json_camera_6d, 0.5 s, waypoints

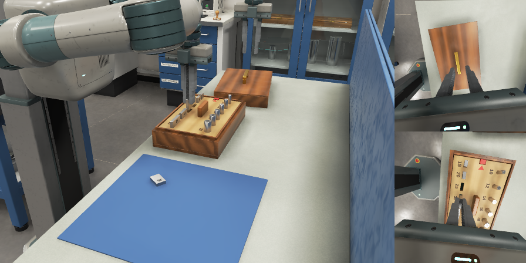R -25 -99 1064, 0 89 45, 93 16 -32, 8. L 198 -305 1309, 0 89 45, 97 11 -21, 32. Base. Camera 484, 0 -89 -45
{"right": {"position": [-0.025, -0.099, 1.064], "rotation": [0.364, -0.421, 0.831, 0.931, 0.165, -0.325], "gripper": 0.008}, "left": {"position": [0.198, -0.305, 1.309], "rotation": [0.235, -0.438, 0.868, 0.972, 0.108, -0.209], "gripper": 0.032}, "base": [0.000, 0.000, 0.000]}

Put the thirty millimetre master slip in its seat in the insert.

{"right": {"position": [-0.025, -0.091, 1.068], "rotation": [0.364, -0.421, 0.831, 0.931, 0.165, -0.325], "gripper": 0.000}, "left": {"position": [0.198, -0.305, 1.308], "rotation": [0.235, -0.438, 0.868, 0.972, 0.108, -0.209], "gripper": 0.032}, "base": [0.000, 0.000, 0.000]}
